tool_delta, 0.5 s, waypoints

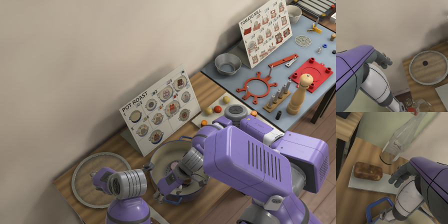R -10 1338 555, 0 100 0, -91 0 -41, 59, tips 15 10 124, 24 84 126, 7 84 126, -10 40 66. L -182 1029 452, 0 100 0, 81 0 -59, 96, tips 15 12 123, 23 -106 124, 6 -106 125, -10 -40 67. Base. Camera 2196, -1 81 58, 100 1 0

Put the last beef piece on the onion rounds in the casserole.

R555574505500500460499t500501500i500500500m500500500r500500499 L500500500t500500500i499500500m500500500r500500500 B500500500
